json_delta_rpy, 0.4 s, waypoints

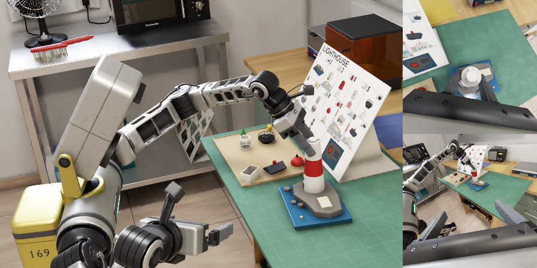R 304 -285 279, 43 80 -42, 89 -46 5, 110. L 612 166 159, 53 -22 -82, -39 -92 0, 40. Base. Camera 334 -1180 927, 0 89 -46, 99 -5 -10

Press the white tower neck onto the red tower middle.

{"right": {"position": {"x": -0.3, "y": -0.3, "z": -0.2}}, "left": {"position": {"x": -0.1, "y": -0.6, "z": 1.8}, "rotation": {"roll": 0.0, "pitch": -0.3, "yaw": 0.0}, "grip": 0.62}, "base": {"forward": 0.0, "left": -0.1, "turn_left": 0.0}}
